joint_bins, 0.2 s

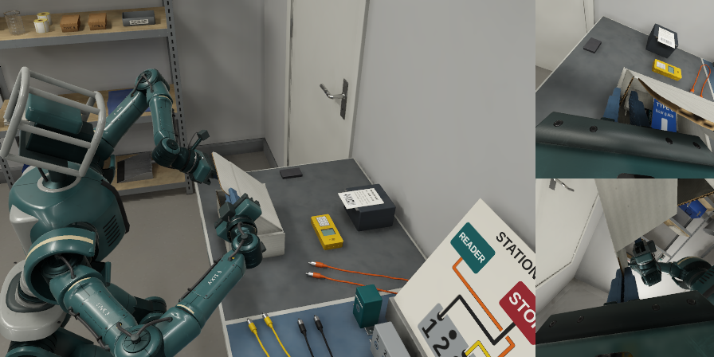R joints 99 63 -92 107 1 46 51, 435 -95 1069, 1 100 0, -70 0 -71, 2. L joints 126 32 -105 130 -119 85 109, 462 94 988, 82 5 -57, 11 -99 7, 17. Torso joints 243. Base. Camera 298 -1069 1796, 19 80 -57, 97 -23 0

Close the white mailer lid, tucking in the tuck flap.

128 128 128 128 128 128 128 0 137 133 140 138 145 134 125 38 128 128 128 128
